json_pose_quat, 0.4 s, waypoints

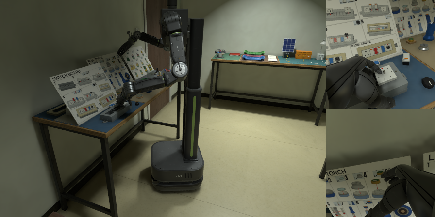R 451 -330 281, 32 73 -61, 72 -60 -34, 81, tips 13 -10 103, 18 89 104, 3 90 105, -11 90 102, -24 88 86. L 364 283 53, -19 -50 -85, -91 41 -4, 39, tips 13 -4 104, 16 -75 105, 6 -37 62, -9 -34 56, -18 -33 50. Base. Camera 181 1553 567, -4 -92 -40, -100 5 -1
{"right": {"position": [0.451, -0.330, 0.281], "rotation": [0.317, -0.841, -0.313, -0.308], "gripper": 0.081, "thumb": [0.013, -0.010, 0.103], "index": [0.018, 0.089, 0.104], "middle": [0.003, 0.090, 0.105], "ring": [-0.011, 0.090, 0.102], "little": [-0.024, 0.088, 0.086]}, "left": {"position": [0.364, 0.283, 0.053], "rotation": [0.222, 0.516, -0.811, 0.164], "gripper": 0.039, "thumb": [0.013, -0.004, 0.104], "index": [0.016, -0.075, 0.105], "middle": [0.006, -0.037, 0.062], "ring": [-0.009, -0.034, 0.056], "little": [-0.018, -0.033, 0.050]}, "base": [0.000, 0.000, 0.000]}

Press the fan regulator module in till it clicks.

{"right": {"position": [0.454, -0.330, 0.281], "rotation": [0.317, -0.841, -0.313, -0.307]}, "left": {"position": [0.363, 0.281, 0.064], "rotation": [0.233, 0.516, -0.811, 0.149], "gripper": 0.044, "thumb": [0.013, -0.001, 0.104], "index": [0.009, -0.078, 0.105]}}
